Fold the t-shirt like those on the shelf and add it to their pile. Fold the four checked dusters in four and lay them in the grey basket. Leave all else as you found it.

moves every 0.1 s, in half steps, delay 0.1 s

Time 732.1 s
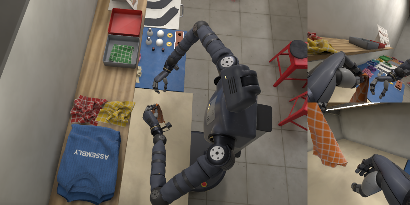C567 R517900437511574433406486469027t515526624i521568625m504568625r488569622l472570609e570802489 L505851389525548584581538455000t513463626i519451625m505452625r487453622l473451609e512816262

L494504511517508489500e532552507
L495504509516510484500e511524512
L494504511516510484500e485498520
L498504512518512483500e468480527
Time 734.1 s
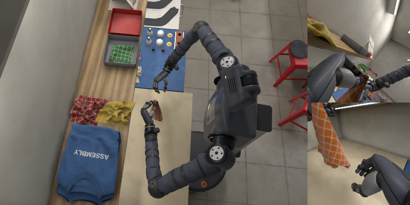C567 R517900437511573433406486469027t515526624i521568625m504568625r488569622l472570609e570802489 L504852395548510587582531451000t513463626i519450625m505452625r487453622l473451609e509821273

L500498500479496487500
L499500502475498485500
L499498502477498486500
L501498504479498487500
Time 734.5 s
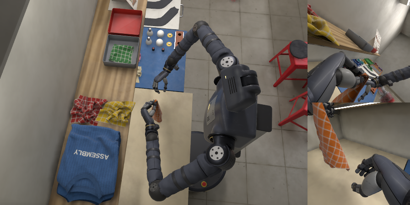C567 R517900437511573433406486469027t515526624i521568625m504568625r488569622l472570609e570802489 L503852396547519586585516450000t513463626i519451625m505452625r487453622l473451609e510820269

L504498506479502487500e557570488
L504498501477502488500e577594497
L501500498473500487500
L494500500470498488500
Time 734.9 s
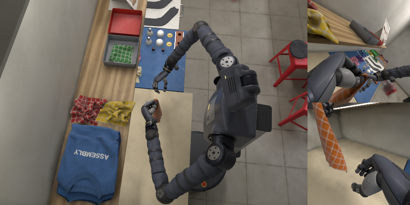C567 R517900437511573433406486469027t515526624i521568625m504568625r488569622l472570609e570802489 L505852396550528582585499448000t513463626i519450625m505452625r487453622l473451609e521832267

L495500502472502490500
L494500504474502495500
L496498505477502500500
L501498504481504506500
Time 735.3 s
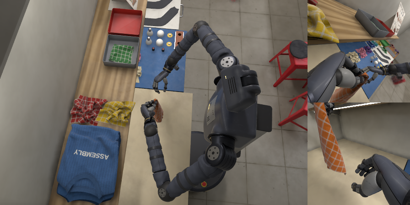C567 R517900437511573433406486469027t515526624i521568625m504568625r488569622l472570609e570802489 L503853396553541574585482450000t514463626i519450625m505452625r487453622l473451609e520834270

L503498503483504511500
L502500505482504515500
L501502504482504517500
L498500506480502521500
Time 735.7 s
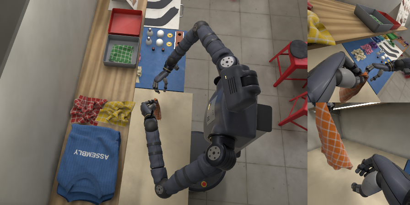C567 R517900437511574433406486469027t515526624i521568625m504568625r488569622l472570609e570802489 L504853397551555566585481451000t514463626i519450625m505452625r487453622l473451609e516832274

L500500506480500523500
L500500506480500523500
L500502506479500525500
L500502506480498527500
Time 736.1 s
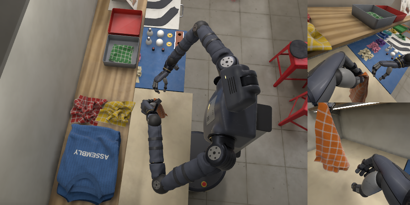C567 R517900437511573433406486469027t515526624i521568625m504568625r488569622l472570609e570802489 L503854398541572556587488452000t513463626i519450625m505453625r487453622l473451609e513831279

L499502508480498527500
L499502508480496527500
L497502508480494527500
L500504506481494525500
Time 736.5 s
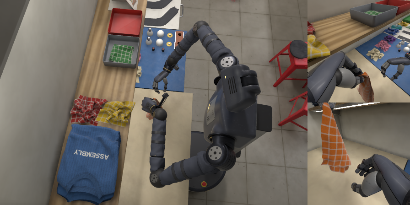C567 R517900437511573433406486469027t515526624i521568625m504568625r488569622l472570609e570802489 L502855399523586545589499455000t513463626i519451625m505453625r487453622l473451609e510830286

L500502506481494525500
L500502506481492525500
L500504506481492523500
L498504506482492521500
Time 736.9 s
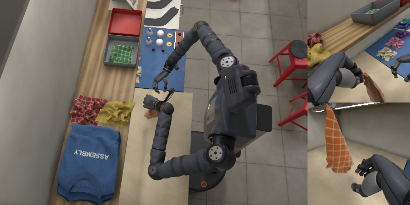C567 R517900437511573433406486469027t515526624i521568625m504568625r488569622l472570609e570802489 L501856400503595532591511459000t513463626i519451625m505453625r487453622l473451609e508829295

L498502506485492520500
L501502504486494516500
L501504504489494515500e495490532
L499502504489494513500
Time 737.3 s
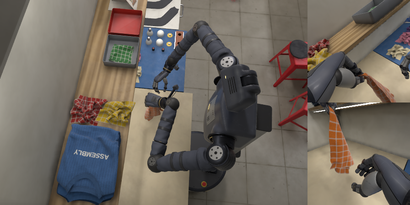C567 R517900437511573433406486469027t515526624i521568625m504568625r488569622l472570609e570802489 L500857401487597520591520463000t513463626i519451625m505453625r487453622l473451609e508829304

L499502502492496510500
L501502503496498505500
L500500500
hold
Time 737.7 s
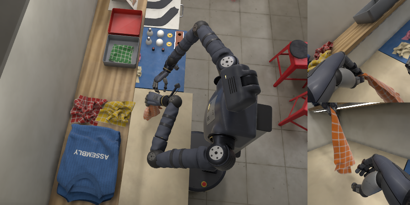C567 R517900438511573433406486469027t515526624i521568625m504568625r488569622l472570609e570802489 L500857401479597514590524464000t513463626i519451625m505453624r487453622l473451609e507827309

hold
hold
hold
hold
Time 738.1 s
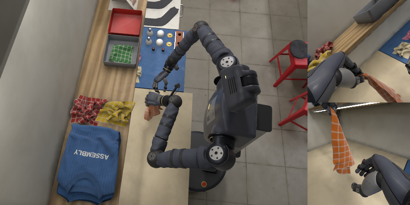C567 R517900437511573433406486469027t515526624i521568625m504568625r488569622l472570609e570802489 L500857401479597514590524464000t513463626i519451625m505453624r487453622l473451609e507827309

hold
hold
hold
hold
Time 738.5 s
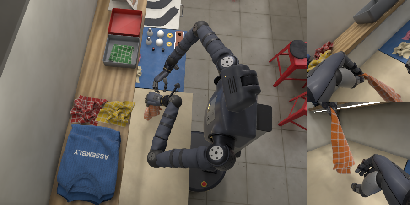C567 R517900437511573433406486469027t515526624i521568625m504568625r488569622l472570609e570802489 L500857401479597514590524464000t513463626i519451625m505453624r487453622l473451609e507827309

hold
hold
hold
hold
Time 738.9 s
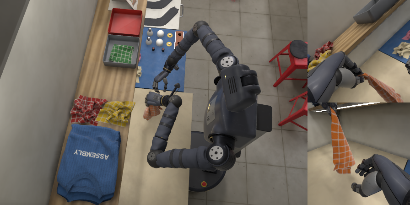C567 R517900437511573433406486469027t515526624i521568625m504568625r488569622l472570609e570802489 L500857401479597514590524464000t513463626i519451625m505453624r487453622l473451609e507827309

hold
hold
hold
hold
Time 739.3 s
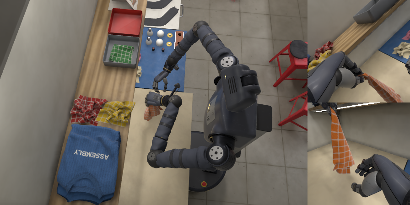C567 R517900437511573433406486469027t515526624i521568625m504568625r488569622l472570609e570802489 L500857401479597514590524464000t513463626i519451625m505453624r487453622l473451609e507827309

hold
R506502496498506499500t500501500r500499500
R511502493495514496500
R515502493493518496500e537512508
R518502489491520495500
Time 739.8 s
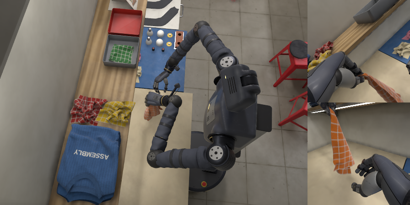C567 R518900437509572431404487474027t515526624i521568625m504568625r488568622l472570609e572802489 L499857401480597514590524464000t513463626i519451625m505453624r487453622l473451609e507827309

R521502488491524495500
R521502488489526496500
R522504486489526496500
R520504486489528496500
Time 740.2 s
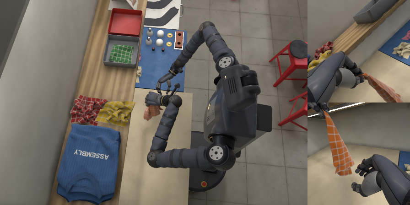C567 R522901434499567426401489492026t515527624i521568625m504568625r488568622l472570609e581805491 L500857401479597514590524464000t513463626i519451625m505453624r487453622l473451609e507828309

R520504486488528498500
R517504487488528498500
R513502486488526498500
R510502484487524500500
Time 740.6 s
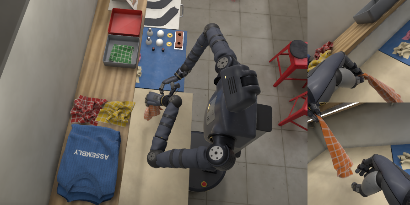C567 R526901431484560422401491514026t515527624i521568625m504568625r488568622l472570609e588809491 L500857401480597514590524464000t513463626i519451625m505453624r487453622l473451609e507828309

R506504483487524500500
R505504480487524500500
R505502480487526500500
R503502478487526502500
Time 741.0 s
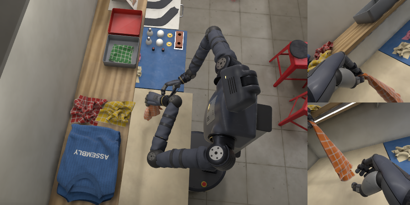C567 R527902427469553421406494532026t515527624i521568625m504568625r488568622l472570609e591813489 L500857401480597514590524464000t513463626i519451625m505453624r487453622l473451609e507828309

R502502475489526502500
R502504475489526502500
R503504473488526504500
R502502475488526504500
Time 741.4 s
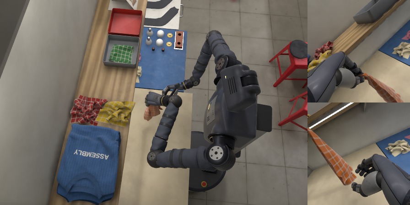C567 R526902423453545424414497551026t515527624i521568625m504568625r488568622l472570609e593820486 L500857401479597514590524464000t513463626i519451625m505453624r487453622l473451609e507828309

R501502477488524504500
R503502478490522505500e498534476
R503502478492520506500
R500502481492518504500
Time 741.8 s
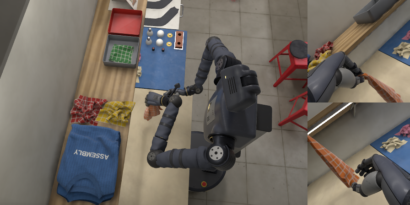C567 R526902418438536431425499566026t515527624i521568625m504568625r488568622l472570609e593828481 L500857401479597514590524464000t513463626i519451625m505453624r487453622l473451609e507828309

R501502484495514502500
R500500487497510503500
R500502494497506501500
hold
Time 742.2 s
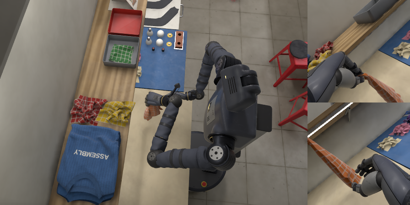C567 R526902414429532437433500574026t515527624i521568625m504568625r488568622l472570609e594833477 L500857401479597514590524464000t513463626i519451625m505453624r487453622l473451609e507828309

hold
R496502494499502502500
R493504489499506502500
R490506486500510500500
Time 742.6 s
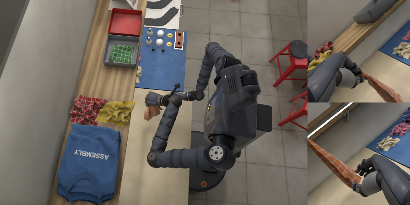C567 R526903414428531438434500576026t515527624i521568625m504568625r488568622l472570609e594835476 L500857401479597514590524464000t513463626i519451625m505453624r487453622l473451609e507827309

R487508487501510498500
R487508487500510500500
R487508489500510500500
R485508489500506500500
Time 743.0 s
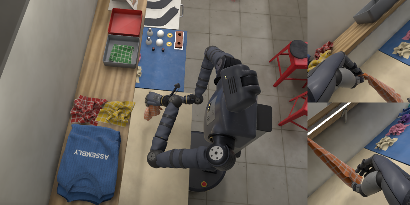C567 R523904411424531443440500580026t515527624i521568625m504568625r488568622l472570609e593839472 L500857401479597514590524464000t513463626i519451625m505453624r487453622l473451609e507827309

R481508487500504500500
R480506489500504500500
R480506489500504500500
R484504492
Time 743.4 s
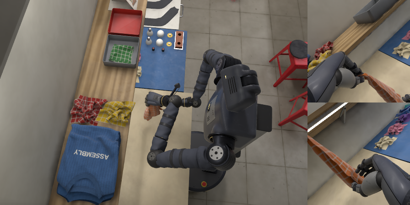C567 R519906409421531446444500583026t515527624i521568625m504568625r488568622l472570609e591842468 L500857401479597514590524464000t513463626i519451625m505453624r487453622l473451609e507827309

R489502494
hold
hold
R500500500t500504500i500497500m500496500r500495500l500495500
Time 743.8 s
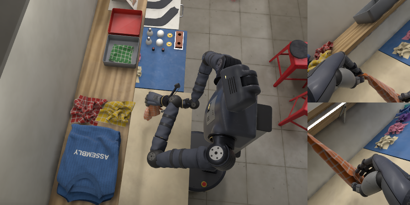C567 R517907408421531447444500583026t515527624i521568625m504568625r488568622l472570609e590844467 L500857401479597514590524464000t513463626i519451625m505453624r487453622l473451609e507827309

Rt500505500i500496500m500495500
Ri500496500m500495500r500495500l500494500
Rt500504500i500496500m500495500r500495500l500494500
Rt500504500i500496500m500495500r500495500l500494500
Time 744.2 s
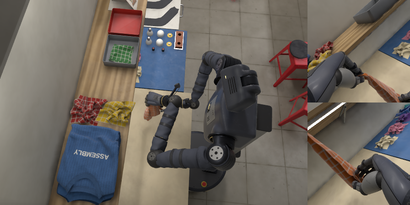C567 R517907408421531447444500583017t515531624i521564625m504563625r488563622l472564610e590844467 L500857401479597514590524464000t513463626i519451625m505453624r487453622l473451609e507827309

Rt500504500i500496500m500495500r500495500l500494500
Rt500504500i500495500m500495500r500494500l501494500
Rt500504500i500495500m500495500r500495500l501494500
Rt500504500i500495500m500495500r500494500l500494500
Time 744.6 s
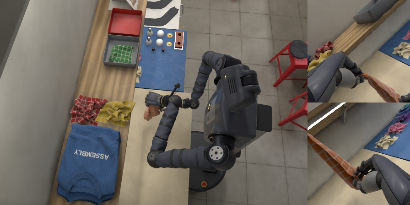C567 R517907408421531447444500583007t515536624i521559625m504557625r488556622l472557610e590844467 L500857401479597514590524464000t513463626i519451625m505453624r487453622l473451609e507827309

Rt500505500i500495500m500495500r500494500l500494500
Rt500505500i500495500m500495500r500494500l500495500
Rt500505500i500495500m500494500r500495499
Rt500506500i500494500m500495500
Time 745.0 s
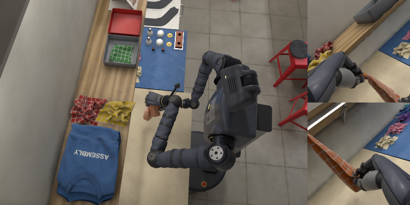C567 R517907408421531447444500583000t515540625i521554626m504551626r488549622l472550610e590844467 L500857401479597514590524464000t513463626i519451625m505453624r487453622l473451609e507827309

Rt500507499i500493498
Rt500507499i500496499
Rt501514495i499492497m501495497
Rt502522491i498489495m501493496
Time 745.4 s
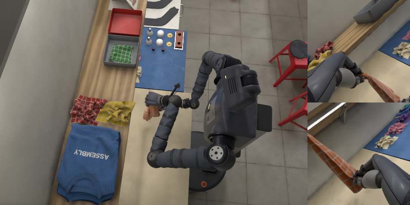C567 R517907408421531447444500583000t515539626i522552626m504549627r488547621l472549610e590844467 L500857401479597514590524464000t513463626i519451625m505453624r487453622l473451609e507827309

Rt502527489i498485494m501492496
Rt502526489
hold
hold
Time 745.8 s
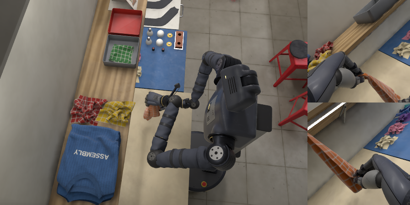C567 R517907408421531447444500583000t515541625i521552626m504548626r488547621l472549610e590844467 L500857401479597514590524464000t513463626i519451625m505453624r487453622l473451609e507827309

hold
hold
hold
hold
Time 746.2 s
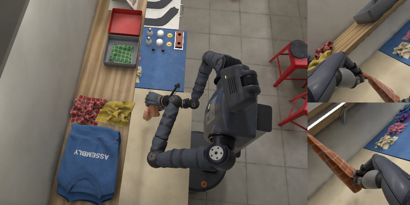C567 R517907408421531447444500583000t515541625i521552626m504548626r488547621l472549610e590844467 L500857401479597514590524464000t513463626i519451625m505453624r487453622l473451609e507827309

hold
hold
hold
hold
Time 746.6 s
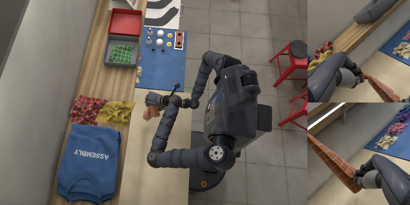C567 R517907408421531447444500583000t515541625i521552626m504548626r488547621l472549610e590844467 L500857401479597514590524464000t513463626i519451625m505453624r487453622l473451609e507827309

hold
hold
hold
hold
hold
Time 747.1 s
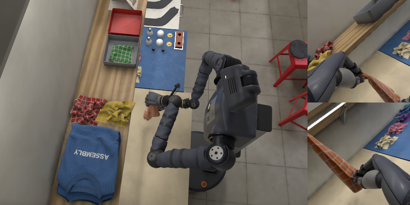C567 R517907408421531447444500583000t515541625i521552626m504548626r488547621l472549610e590844467 L500857401479597514590524464000t513463626i519451625m505453624r487453622l473451609e507827309

hold
hold
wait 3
R498498506503494497500 L499502497
R495496513508488496500e490478524 L498504495
